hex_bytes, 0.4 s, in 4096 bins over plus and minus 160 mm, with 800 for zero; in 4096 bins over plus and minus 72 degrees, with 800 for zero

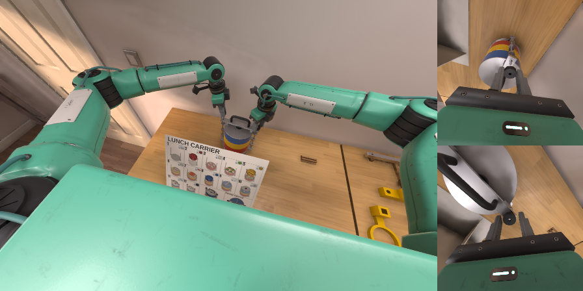R 189 538 453, 0 100 0, 81 0 59, 36. L 22 505 519, 20 98 -3, 12 1 99, 26. Base. Camera 740, 0 84 54, 100 0 0

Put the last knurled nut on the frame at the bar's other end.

800800800800800800AB481D806878800800800FFF800800800
